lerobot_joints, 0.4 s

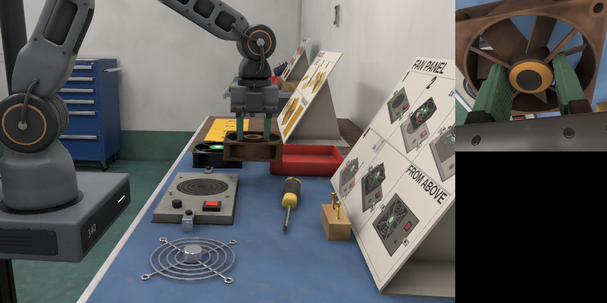R joints -13 17 103 0 60 -78, 484 98 102, 0 0 -100, 100 2 0, 43. Torso joints 398. Base. Camera 503 -768 288, -8 97 -25, 100 9 1
{"j1.pos": -13.1, "j2.pos": 17.3, "j3.pos": 103.2, "j4.pos": 0.0, "j5.pos": 59.6, "j6.pos": -77.9, "grip.pos": 46, "t1.pos": 398.5, "forward.pos": 0.0, "left.pos": 0.0, "turn_left.pos": 0.0}

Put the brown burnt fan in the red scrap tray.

{"j1.pos": -17.0, "j2.pos": 26.0, "j3.pos": 90.4, "j4.pos": 0.1, "j5.pos": 63.6, "j6.pos": -74.0, "grip.pos": 36, "t1.pos": 398.5, "forward.pos": 0.0, "left.pos": 0.0, "turn_left.pos": 0.0}
